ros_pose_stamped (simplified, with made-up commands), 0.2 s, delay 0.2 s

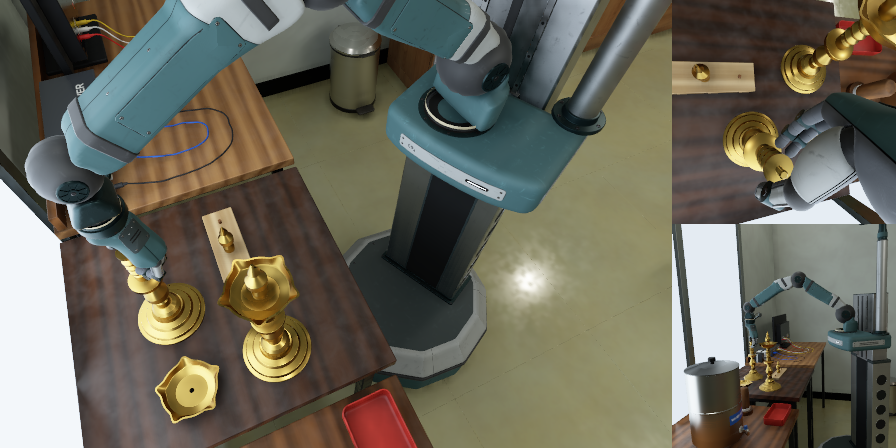R 605 -254 244, 18 -57 -80, -24 76 -60, 42, tips 15 18 125, 21 75 125, 4 75 125. Base. Camera 670 217 855, -43 -35 -83, -64 77 1
pose: {position: {x: 0.6048, y: -0.2541, z: 0.2435}, orientation: {x: -0.144, y: 0.937, z: -0.314, w: 0.049}}
gripper: {position: 0.0419}
thumb: {thumb_x: 0.0150, thumb_y: 0.0183, thumb_z: 0.1247}
index: {index_x: 0.0211, index_y: 0.0754, index_z: 0.1253}
middle: {middle_x: 0.0041, middle_y: 0.0752, middle_z: 0.1247}
base: {forward: 0.0000, left: 0.0000, turn_left: 0.000}

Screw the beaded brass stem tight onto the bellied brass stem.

pose: {position: {x: 0.6035, y: -0.2561, z: 0.2429}, orientation: {x: -0.439, y: 0.840, z: -0.282, w: 0.148}}
gripper: {position: 0.0312}
thumb: {thumb_x: 0.0150, thumb_y: 0.0247, thumb_z: 0.1245}
index: {index_x: 0.0211, index_y: 0.0697, index_z: 0.1253}
middle: {middle_x: 0.0041, middle_y: 0.0706, middle_z: 0.1253}
